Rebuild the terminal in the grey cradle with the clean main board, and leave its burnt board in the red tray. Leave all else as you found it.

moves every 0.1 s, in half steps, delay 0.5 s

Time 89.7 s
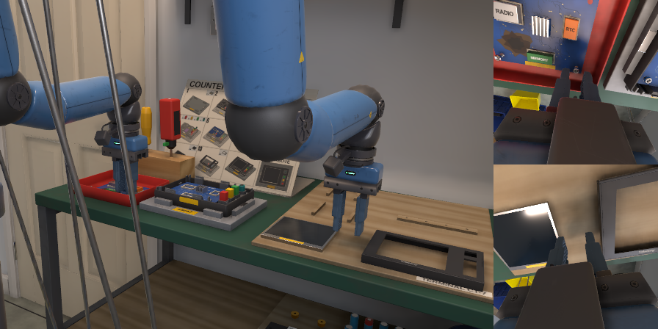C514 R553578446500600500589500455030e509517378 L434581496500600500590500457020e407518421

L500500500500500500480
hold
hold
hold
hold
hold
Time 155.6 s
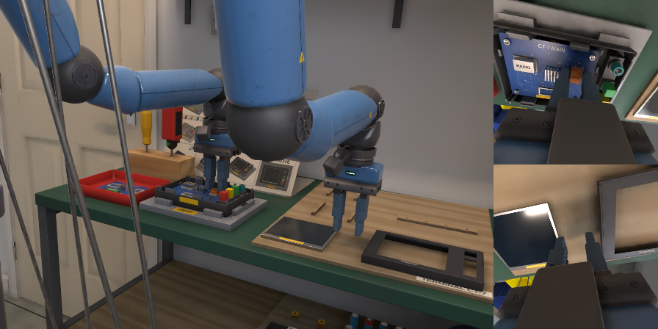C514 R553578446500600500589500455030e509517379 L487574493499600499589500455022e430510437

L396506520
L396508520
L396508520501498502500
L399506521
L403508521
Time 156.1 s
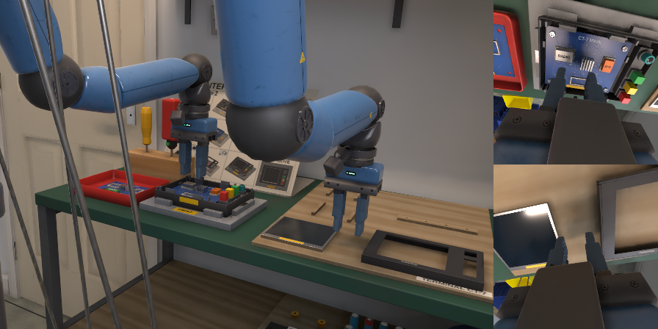C514 R553578446500600500589500455030e509517379 L471568496500600500589500455039e421514434

L411512520500498500500
L428518516
L447526511
L466534508
L481540503
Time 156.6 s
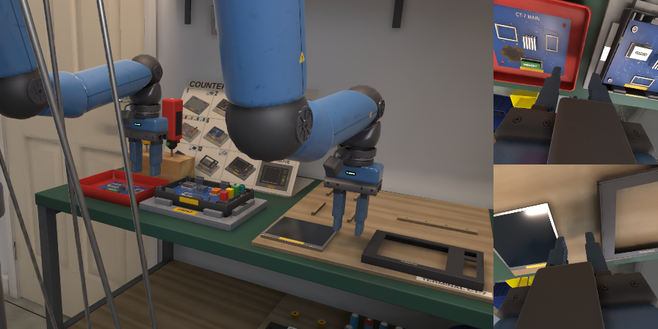C514 R553578446500600500589500455030e509517379 L442570502500600500590500456044e411516429

L492532502
hold
hold
L500498500
hold
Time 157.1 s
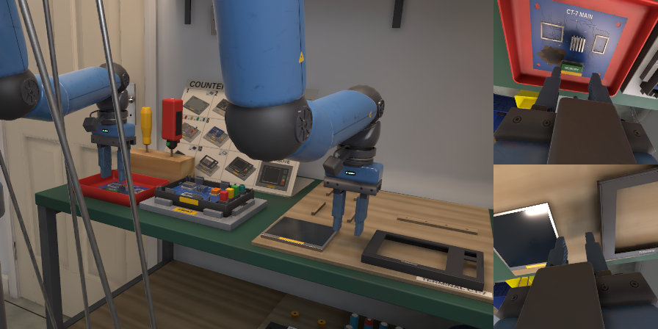C514 R553578446500600500589500455030e509517379 L424576506500600499590499457044e406517428

L500504500
L500512500
L500516500
L500514500
L500510500
hold
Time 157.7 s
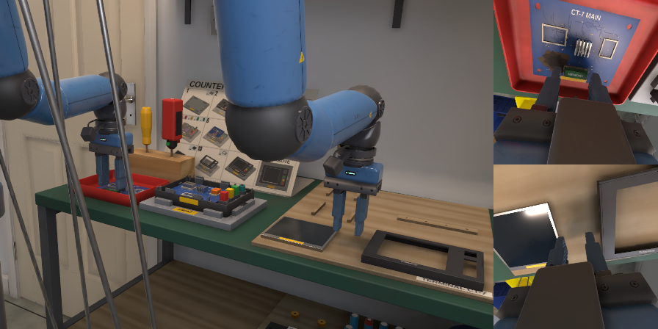C514 R553578446500600500589500455030e509517379 L423581506500600500590500457044e406517428

hold
L499498498502500499460
L499498498502500499460
L500500500500500500460
hold
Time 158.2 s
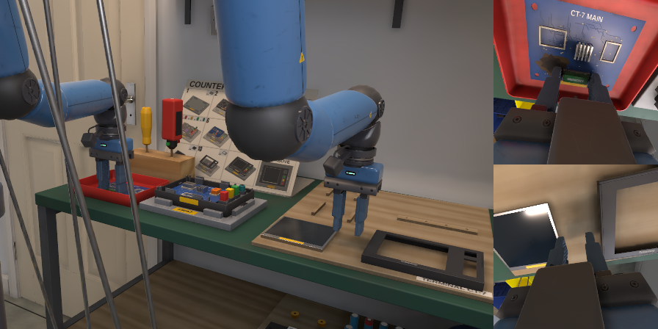C514 R553578446500600500589500455030e509517379 L423584506500600500590500457044e406517429

L500500500500500500462
hold
hold
hold
hold
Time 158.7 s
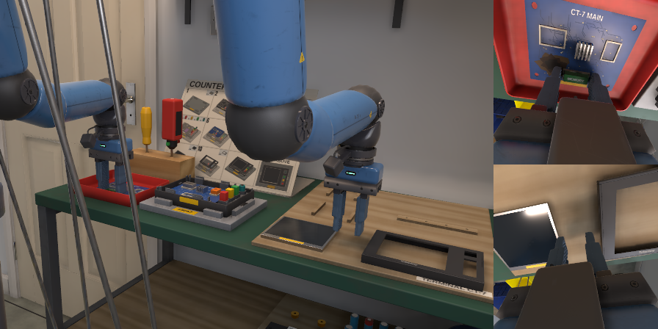C514 R553578446500600500589500455030e509517379 L423584506500600500590500457038e406517428

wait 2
L500490500
L500476500
L502456499
L509440496
L530436488
L552444479498502501500
L575466471
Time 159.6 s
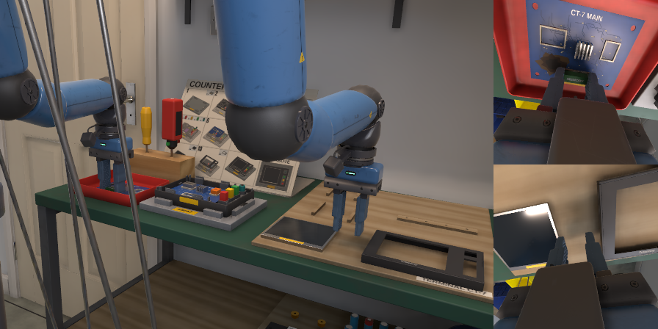C514 R553578446500600500589500455030e509517379 L423583506500600500590500457035e406517428

L592486465
L598496463
L598498463501502497500
L599498462
L597500461
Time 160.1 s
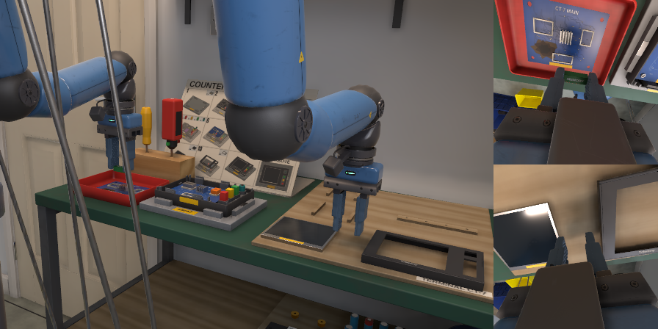C514 R553578446500600500589500455030e509517379 L432568503500600500590500456035e407517427

L588504465500502500500
L577510471
L551522481
L527534491
L509532496
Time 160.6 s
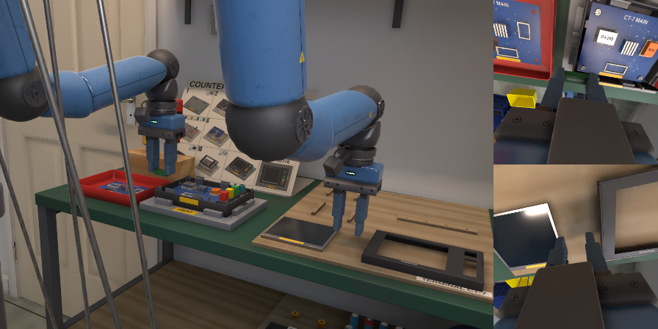C514 R553578446500600500589500455030e509517379 L458567492500600501590500456035e413517426

L502522499
hold
L500502500
L500500500
hold
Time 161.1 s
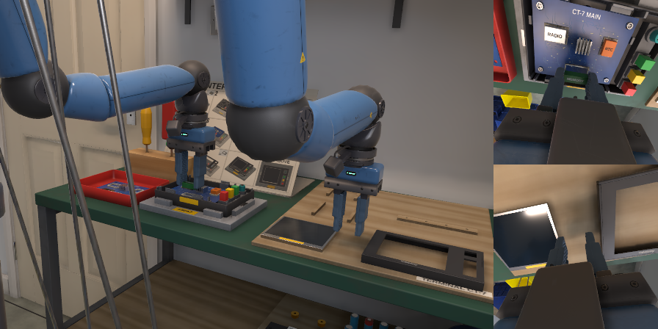C514 R553578446500600500589500455030e509517379 L473573487499600500589501455035e419516428

hold
L498502501
L498506501
L500506500
L500506500
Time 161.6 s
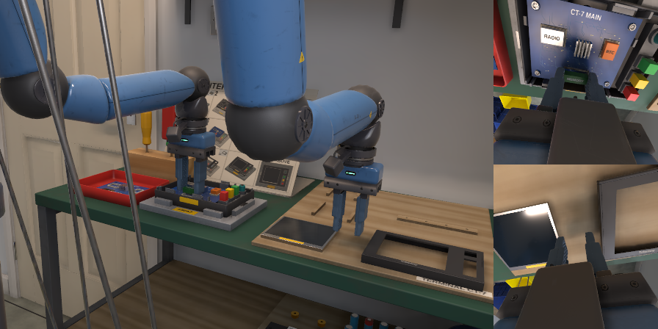C514 R553578446500600500589500455030e509517379 L473575487500600501589500455035e419516428

L500506500
L500506500
hold
hold
L498502501500500500510
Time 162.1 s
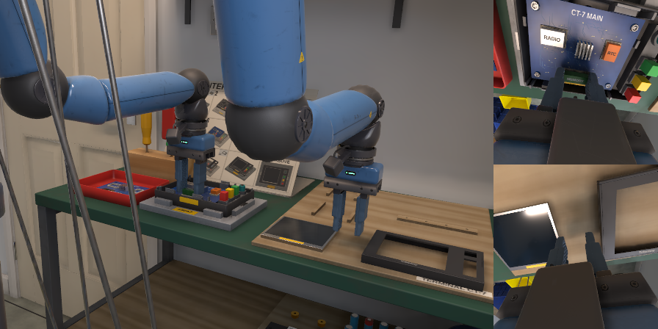C514 R553578446500600500589500455030e509517379 L473576487500600501589500455035e419516428

L498502501500500500507
hold
hold
L500496500
L499482498
L503466496
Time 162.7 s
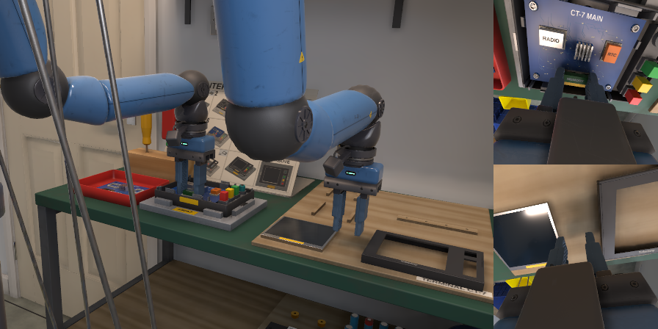C514 R553578446500600500589500455030e509517379 L473577487500600500589500455035e419515428

L513452494
L527448487500500500460
L551466472500500500460
L574486461500500500460
L587498455
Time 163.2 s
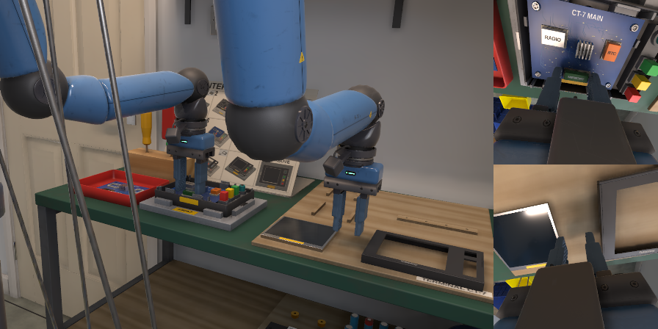C514 R553578446500600500589500455030e509517379 L473574487500600501589500455042e419516428

L592500452
L592502452497498499471
L589504454
L574510461
L558518469
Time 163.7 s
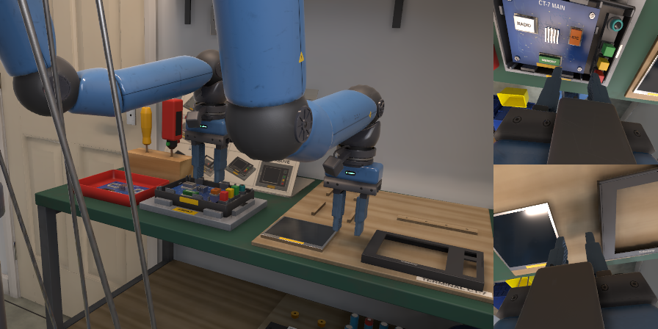C514 R553578446500600500589500455030e509517379 L486566480500600501589501455036e424514428

L542528477
L530536483
L517540489
L508538494
L504524498
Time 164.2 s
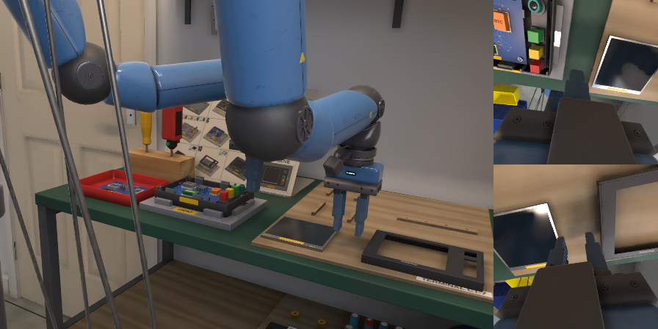C514 R553578446500600500589500455030e509517379 L509568468499600500590501456000e438509430

hold
hold
hold
R500516500 L500516500
R500530500 L500530500
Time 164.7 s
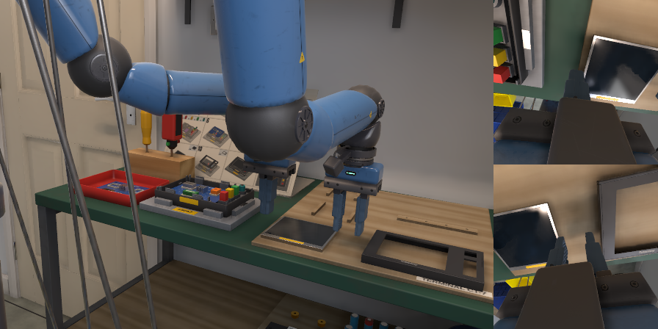C514 R553578446500600500589500455030e509517379 L515578464500600500590500456000e444506430

R500530500 L500530500
R500522500 L500522500
R496512502 L502510499
R493504504 L505502497
R493498504 L506498495
R494498501 L504498496
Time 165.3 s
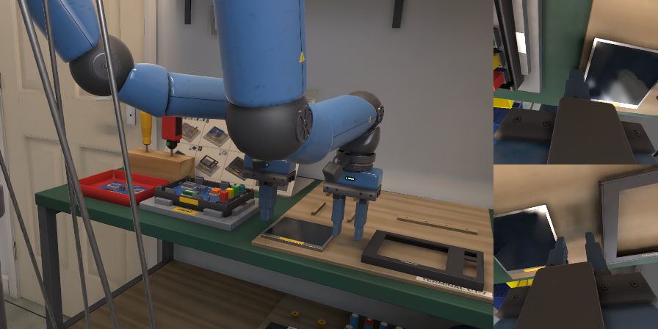C514 R553581446500600500589500455030e510517379 L515581464500600500590500456000e445506431

R496500500 L504500498
hold
hold
R496484502 L504484500
R496466502 L504466500
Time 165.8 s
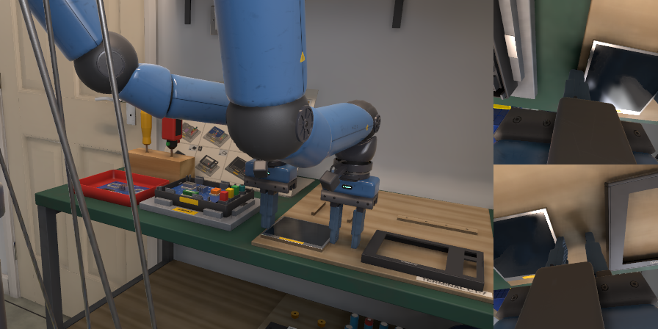C514 R552584447500600500589500455030e510517379 L516584464500600500590500456000e446505431

R495442503 L500440500
R487424506 L495422503
R470424517 L477424516
R451438531 L459438529
R435462544 L442462540
